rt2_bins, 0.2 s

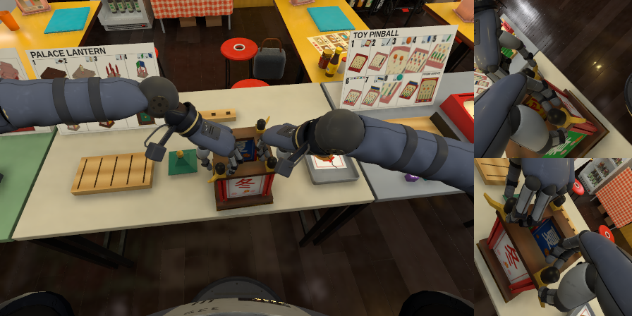R 430 -88 218, 0 -1 -100, 77 64 -1, 36, tips 15 21 124, 24 72 126, 6 72 125, -10 40 59, -22 41 53. L 414 42 218, 0 1 -100, 11 99 1, 34, tips 15 -22 124, 24 -71 126, 6 -71 125, -10 -41 58, -22 -42 53. Base. Head 0 56. Camera 120 0 694, 56 0 -83, 0 -100 0

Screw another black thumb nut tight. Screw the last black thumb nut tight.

0 128 128 128 127 128 181 155 129 129 128 128 128 128 128 128 128 128 128 128 127 128 128 127 128 129 128 129 182 158 128 128 128 128 128 128 128 128 128 128 128 128 129 129 129 128 128 128 128 128
